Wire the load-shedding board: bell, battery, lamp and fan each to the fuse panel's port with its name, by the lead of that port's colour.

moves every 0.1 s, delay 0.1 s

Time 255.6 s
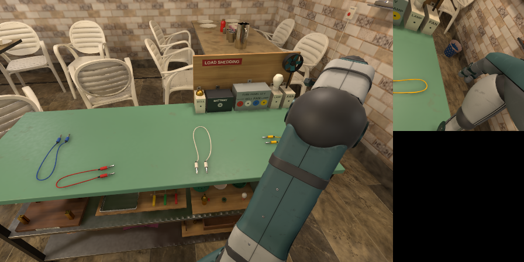C540 R618610402500600500562500579096t515488623i521606624m504606625e548548308 E470540

hold
Rm500498500
Ri498500500m500481499
Ri496500500m500456485
Ri495500500m501445462
Rm502459456
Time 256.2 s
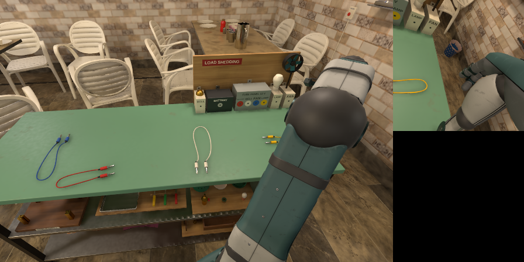C540 R618610402500600500562500579080t515488623i517606624m504561609e548548308 E470540

Ri498500500m502483469
hold
Rm500499494
Rm500500496
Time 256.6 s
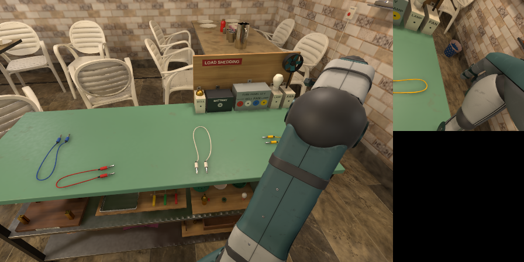C540 R618610402500600500562500579072t515488623i516605624m506544577e548548308 E470540

R500498500m500500497
R500492500e500492500
R500485500e500484500
R500478500e500479500
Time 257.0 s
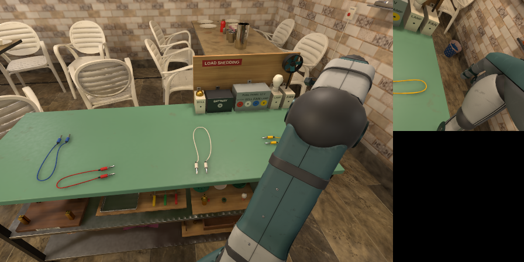C540 R618609402500600500562500579072t515488623i516605624m506544575e548549308 E470540

R500474500e500479500
R500474500e500479500
R500477500e500479500
R500480500e500479500
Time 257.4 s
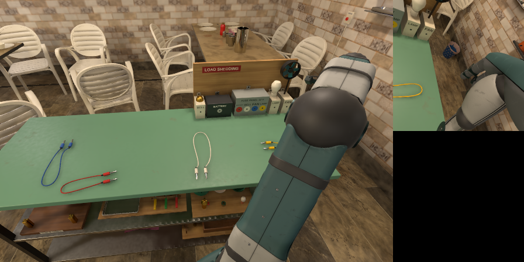C540 R618608402500600500562500579072t515488623i516605624m506544575e548548308 E470540

R500481500e500479500
R500480500e500479500
R500479500e500479500
R500479500e500479500
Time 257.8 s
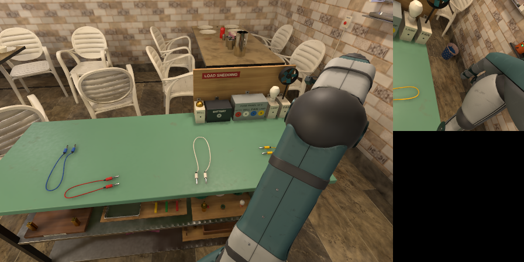C540 R618608402500600500562500579072t515488623i516605624m506544575e548549308 E470540

R500480500e500479500
R500484500e500479500
R500491500e500485500
hold
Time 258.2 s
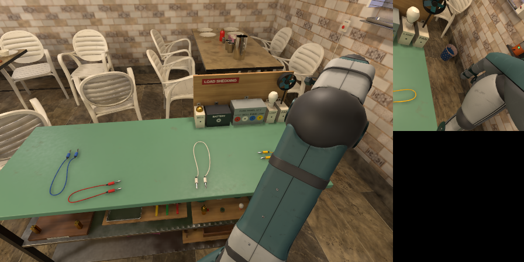C540 R618609402501600500562500579072t515488623i516605624m506544575e548549308 E470540

hold
hold
hold
R498500500t500501500i500499500
R491502501500499500500t500512501i500489501
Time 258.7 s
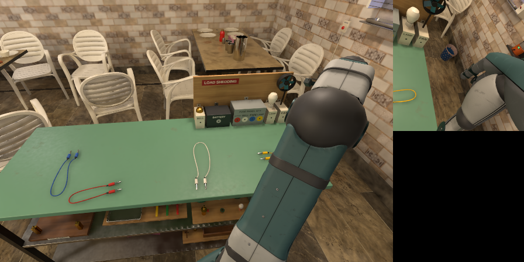C540 R618610402500600500562500579072t515488623i516605624m506544575e548548308 E470540

R480503503500498501500t500512501i500488501
R464505506501496501500t500513499i499485495
R450508508501494501500t500511493i500486487
R441511508501493502500t500513486i500487484
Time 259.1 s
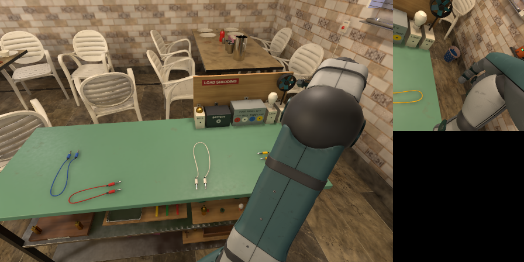C540 R607612403499600501558500581048t515503623i515588622m506544575e542546305 E470540

R437512509501493503500t500511484i501490488
R436512509501492503500t501511489i501490495
R436512508501492503500t501512495i501491499
R435512505501492503500t501510498i501495500
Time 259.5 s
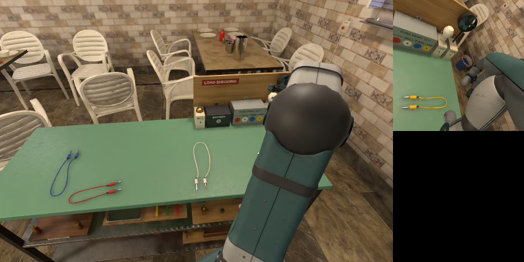C540 R585616406497600502550500587028t516516608i516575608m506544575e536543302 E470540

R434512503501491503500t500503499i500497499
R434512502500491503500i500498500
R434513501500491503500t500499500
R435514499500491503500t500498500
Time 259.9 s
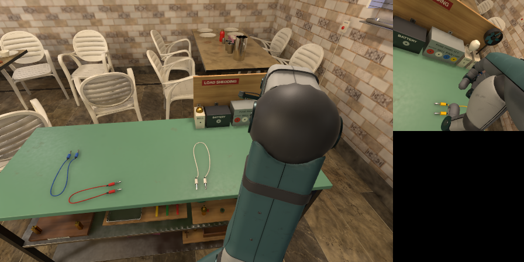C540 R555622407492600502537501593018t516523606i517568608m506544575e529541297 E470540

R434514496500491503500t501503499i501496498m500500499
R434514494500491503500t501503500i500500499m500500499
R434514492500490504500t500503499i500497499
R435514490500490503500t500501501i499502501m500500501
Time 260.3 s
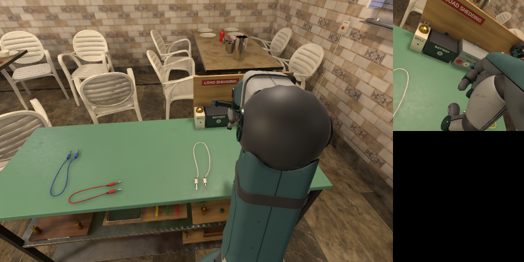C540 R532628405488599501526502597015t517525606i518566607m506544574e526541295 E470540

R435515488500490504500i500502501
R435515486500490504500
R436515483499490504500
R437515481499490503500
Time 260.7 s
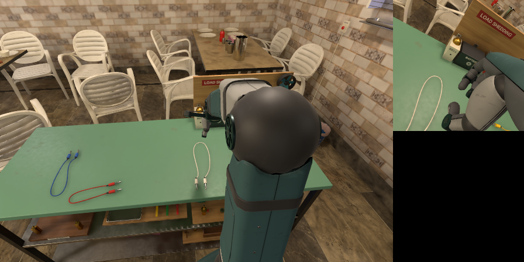C540 R502635399484599499509503600015t517526607i517568608m506544575e521541293 E470540

R438516479499489503500
R438516477499489503500
R439516474498490503500
R439515472498490504500
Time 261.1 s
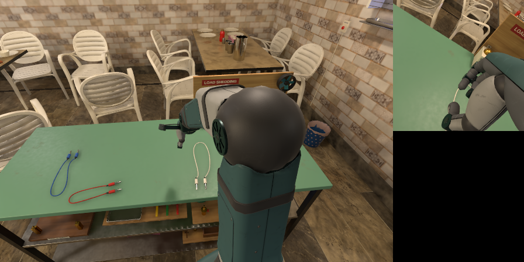C540 R478642389481598494494505600015t517526607i517568608m506544575e517541294 E470540

R440516470498489503500
R442517468498489503500
R443516466498490503500
R444516464498490503500
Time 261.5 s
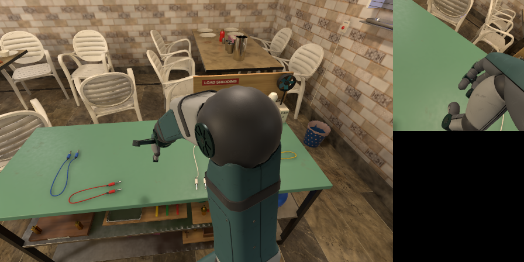C540 R454648377478597488478507597015t517526607i517568608m506544575e511542296 E470540

R445516463498489503500
R447517461498489503500
R448516459498489503500
R449516457498490502500
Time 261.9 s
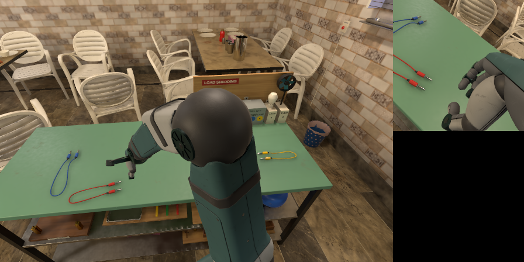C540 R433655361477596482463508593015t517526607i517568608m506544575e503544298 E470540

R450516456497490502500
R452516455497490502500
R453516454498490502500
R456515455498491502500
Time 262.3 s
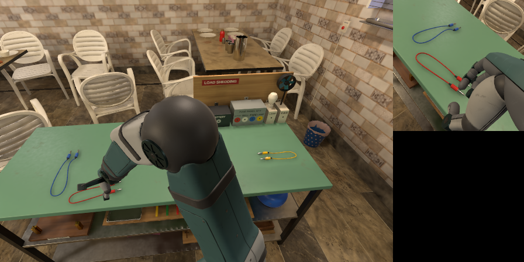C540 R414662343479595476450511586015t517526607i517568608m506544575e492548298 E470540

R460514457498492502500
R469510466498494501500
R479507477499496500500
R489503488499498501500
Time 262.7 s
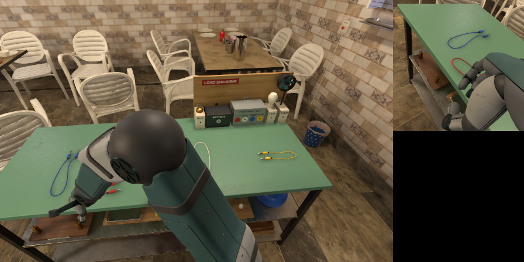C540 R401667328480594471441512580015t517526607i517568608m506544575e485551296 E470540

hold
hold
hold
B500500501
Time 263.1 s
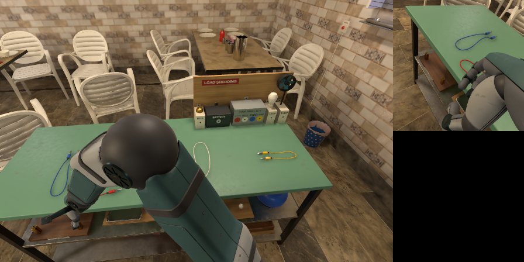C540 R398668325480593470440512579015t517526607i517568608m506544575e483552296 E470540

B498500511
R500500500 B494500528
R500500498 B489500546
B487499557
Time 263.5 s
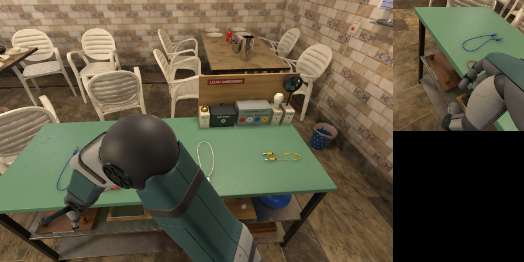C541 R398668325480593470440512579015t517526607i517568608m506544575e483552297 E470540

B487499558
R500500501 B489499550
B492500534
B498500516
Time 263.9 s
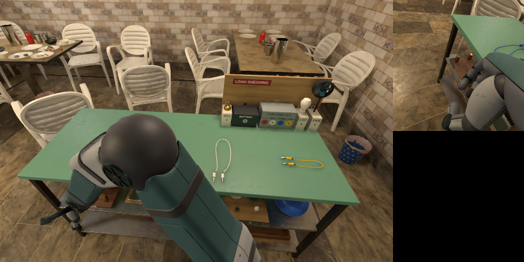C540 R398668325480593470440512579015t517526607i517568608m506544575e483552296 E470540

R500500501 B509500509
R500500502 B525500517
B540501530
R498501501 B549502539
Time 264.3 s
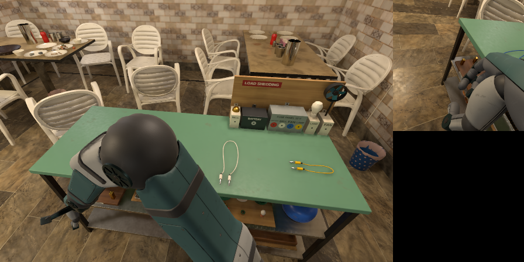C540 R397667325479593470440512579015t517526607i517568608m506544575e484552295 E470540

B551502540
R500500499 B546501535
B534501525
B516500513
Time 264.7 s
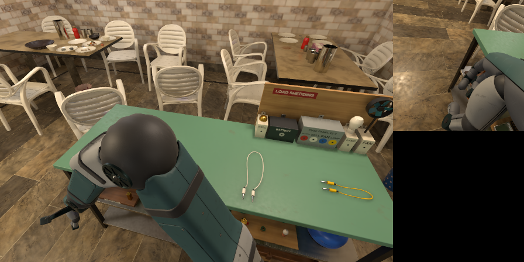C541 R398668325480593470440512579015t517526607i517568608m506544575e485552294 E470540

R502499499 B504500498
R502498499 B500500483
B502500470
R500501502 B504500457
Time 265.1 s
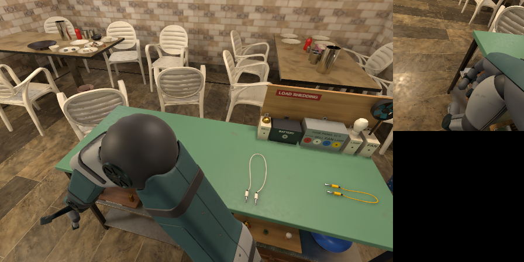C540 R398668325480593470440512579015t517526607i517568608m506544575e483552296 E470540

R500500501 B505500446
R501500501500500500500 B505500438
B506500431
B507500425
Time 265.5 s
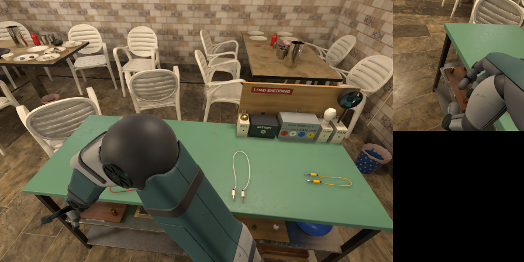C540 R398668326480593470440512579015t517526607i517568608m506544575e482552294 E470540

R500500501 B507500422
B507500422
B507500424
B507500428
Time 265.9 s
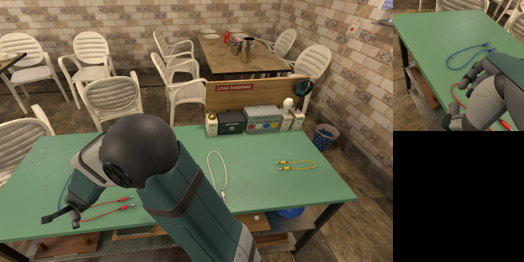C540 R398668326480593470440512579015t517526607i517568608m506544575e483552296 E470540

B506500434
B505500442
B504500453
R500499499 B503500466
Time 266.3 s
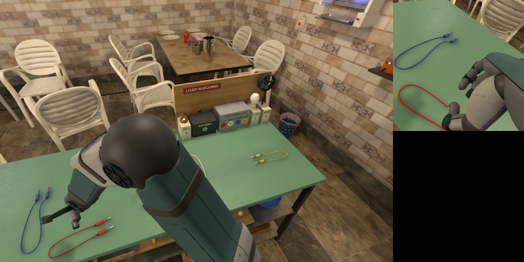C540 R398668326480593470440512579015t517526607i517568608m506544575e483552295 E470540

B502500478
hold
R500500499
hold
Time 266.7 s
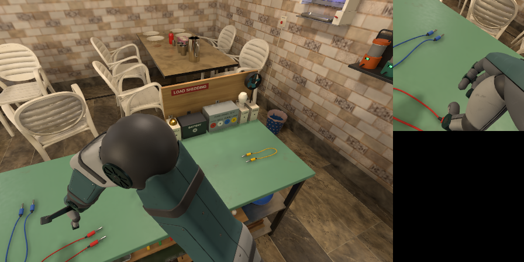C540 R398668325480593470440512579015t517526607i517568608m506544575e483552296 E470540

R500500500
hold
hold
hold
E508504
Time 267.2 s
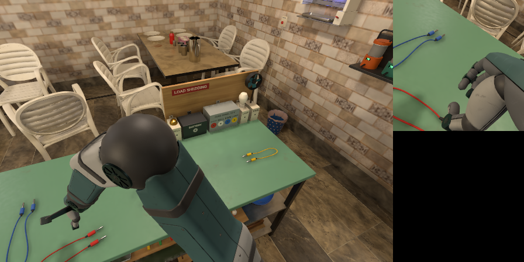C540 R398668325480593470440512579015t517526607i517568608m506544575e483552296 E470540

E528515
E551528
E562534
E551527
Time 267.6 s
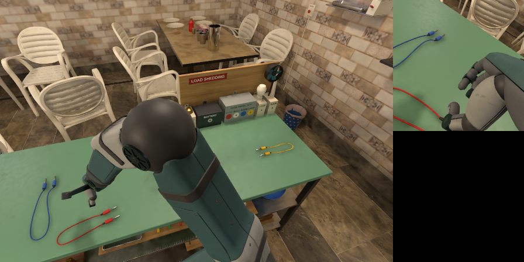C546 R414666341475593474453512587015t517526607i517568608m506544575e494550298 E479545

hold
hold
hold
hold
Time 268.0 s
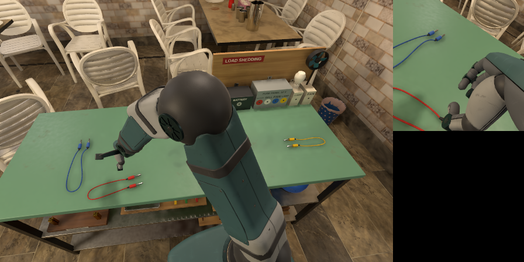C549 R427665350473593477463512592015t517526607i517568608m506544575e501549299 E485549

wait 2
R501504502502498499500
R501508505504494497500
R501515509506490495500
R502522511508487493500
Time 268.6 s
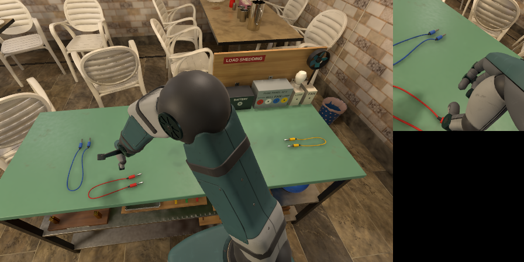C549 R427667352477595479458510590015t517526607i517568608m506544575e499551302 E485549

R503526512509485492500
R503525512509485493500
R502520510507488494500
R502514507505492496500
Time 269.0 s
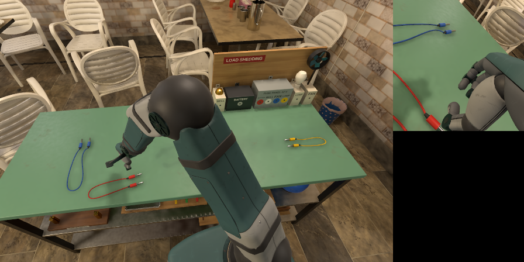C549 R428677356489598486442505581015t517526607i517568608m506544575e495555306 E485549

R501507504
R501502501
hold
hold
R501503498499502501500t500501500
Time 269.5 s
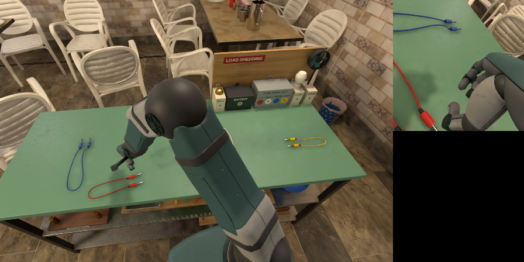C549 R429680358494599490437504577015t517526607i517568608m506544575e493557308 E485549

R501506496497505503500t500503499i500498499m500500498
R502510493495509504500t500502500i500497500m500500499
R503513491493512506500t500502499i500498499
R503515490493513507500t500502499i500498499m500500497
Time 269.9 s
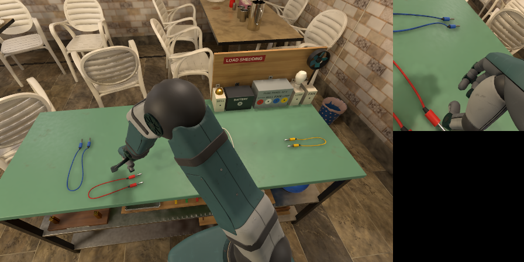C549 R429683357489599487442505581012t517528606i517567607m506544573e493558309 E485549

R503516489493513507500t500499500i500499500m500500501
R503517489492513506500t500501500i500498500m500500499
R503518490493512506500t500499501i500500501m500500502
R502518494496508504500
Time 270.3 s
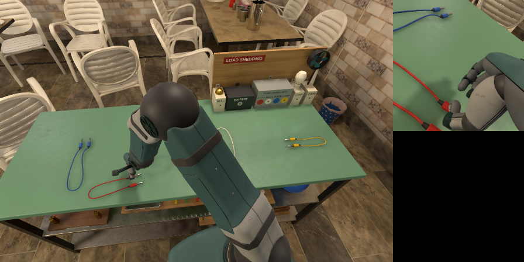C549 R430690352477595479458510590011t517529606i518565607m506543573e490561310 E485549

R501517497498503502500
R500513499499501500500
R500509500
hold
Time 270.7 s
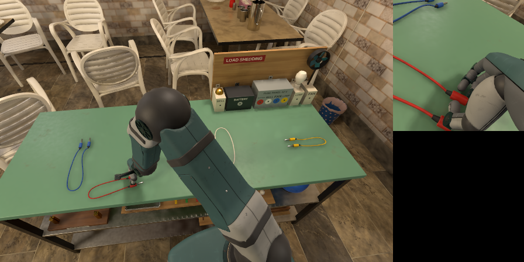C549 R430697350472593477465512593011t517528607i518565608m506543574e487566313 E485549

Rt500505500i500495500
hold
Ri500495500
Rt500503500i501495500
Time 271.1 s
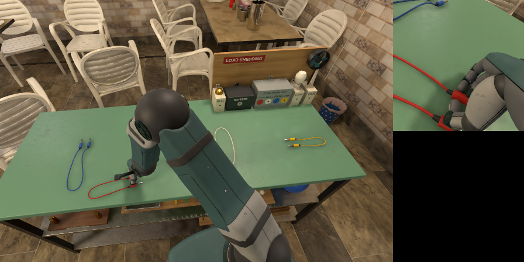C549 R430697350472593476465513593007t518531607i518562608m506543574e486566313 E485549

Ri501495500
R501503501t500502500i501495500
Rt500499499i500499499
Rt500501498i500498498m500500498
